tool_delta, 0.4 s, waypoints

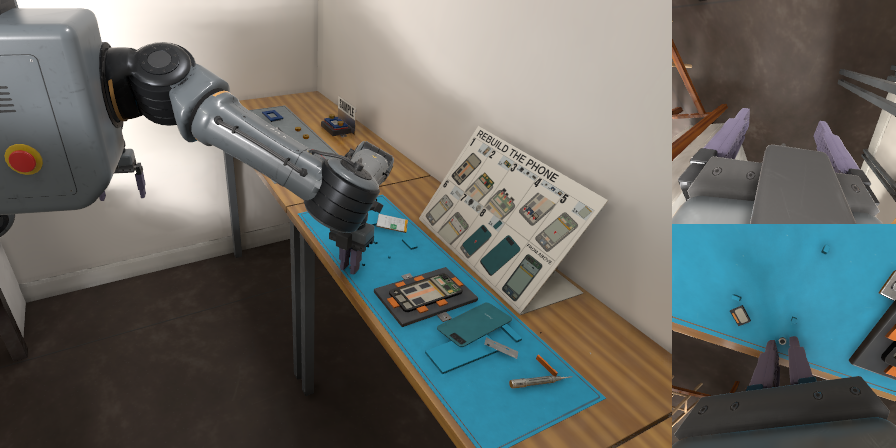R 55 735 939, 0 100 0, 85 0 -53, 18. L -566 682 1167, 0 100 0, 98 0 18, 94. Base. Camera 1572, 2 55 84, 100 -3 0

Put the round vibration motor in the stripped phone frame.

R500500501500500500497 L500500500 B500500500
